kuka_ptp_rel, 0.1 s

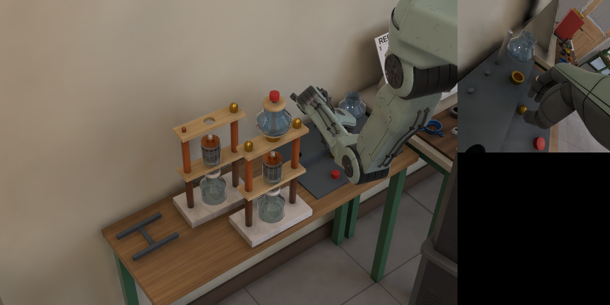R joints 27 15 72 -37 -80 82, 490 -343 76, 0 0 -100, -26 -97 0, 31, tips 20 31 148, 31 81 150, 8 81 150, -14 48 80. Torso joints 735. Base. Camera -410 994 1509, 53 -51 -68, -71 -71 -2

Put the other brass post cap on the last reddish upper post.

PTP_REL {A1 0.01, A2 0.08, A3 -0.58, A4 -0.05, A5 0.40, A6 0.29}
GRIP(31.3)
SET_torso({t1 2.7})
